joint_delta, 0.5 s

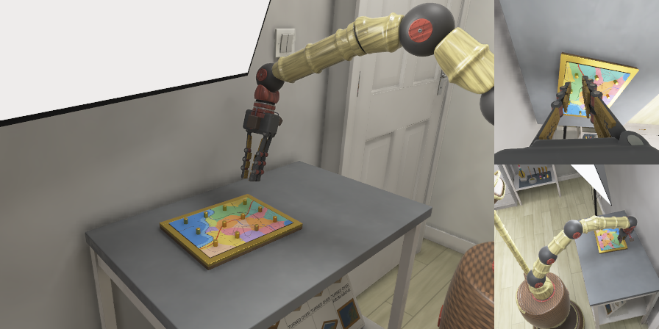R joints 2 35 9 71 20 66 -97, 749 61 109, 2 31 -95, -100 7 0, 24. Torso joints 120. Base. Camera 187 941 529, 51 -78 -35, -83 -55 1

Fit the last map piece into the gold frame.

R556494479473491570467500 B500500500
